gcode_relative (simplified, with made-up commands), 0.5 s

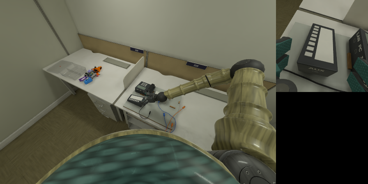R 666 -133 126, 47 60 -65, 79 -61 1, 112. Camera 127 -10 898, 63 -8 -77, -13 -99 0

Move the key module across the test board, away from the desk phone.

G91 G1 X3.8 Y8.1 Z-8.3 A0.2 B0.2 C0.8 S111.9
